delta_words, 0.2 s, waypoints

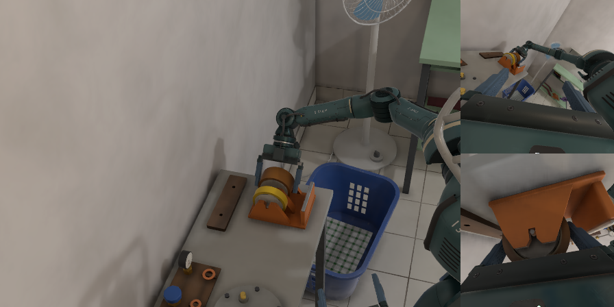R 17 1342 1249, -24 68 -69, 94 -1 -33, 110. L 152 1116 725, -2 7 100, 95 -32 5, 110. Base. Camera 1408, -6 69 72, 100 9 0

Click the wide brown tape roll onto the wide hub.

R right 0 tipaway 0
